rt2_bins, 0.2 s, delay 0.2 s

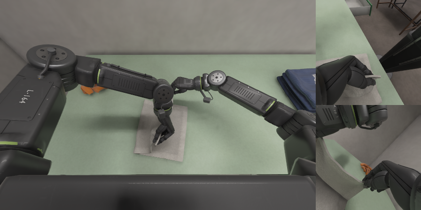R 499 -70 928, 9 49 -86, 15 85 50, 0, tips 12 41 103, 19 44 106, 2 41 106, -10 38 102, -23 40 91. L 269 0 924, -53 55 -65, 14 81 57, 1, tips 14 -28 106, 18 -43 106, 4 -41 105, -10 -38 103, -23 -40 92. Base. Head 0 57. Camera 124 -2 1409, 54 0 -84, 0 -100 0

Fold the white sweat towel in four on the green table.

0 131 147 142 116 131 127 255 128 128 128 128 128 128 128 128 128 128 128 128 128 128 128 130 145 138 115 129 127 255 128 128 128 128 128 128 128 128 128 128 128 128 128 128 128 128 128 128 128 128
